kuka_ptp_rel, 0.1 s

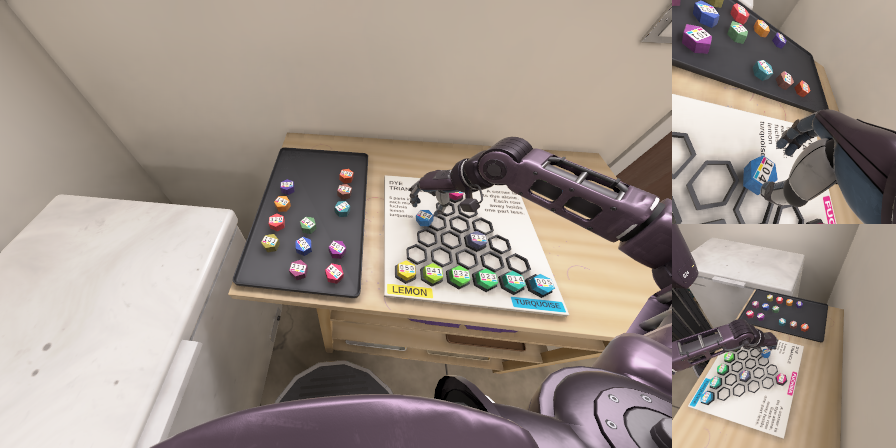R joints 64 69 -73 106 81 -53 -9, 480 -251 920, -3 -9 -100, 72 69 -8, 40, tips 13 13 104, 20 66 105, 5 66 105, -8 34 55, -18 33 50. Torso joints 675. Base. Camera 122 -9 1386, 57 -4 -82, -8 -100 0

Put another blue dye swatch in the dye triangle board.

PTP_REL {A1 0.75, A2 -1.43, A3 -0.68, A4 0.47, A5 -3.11, A6 -2.98, A7 2.39}
GRIP(39.6)
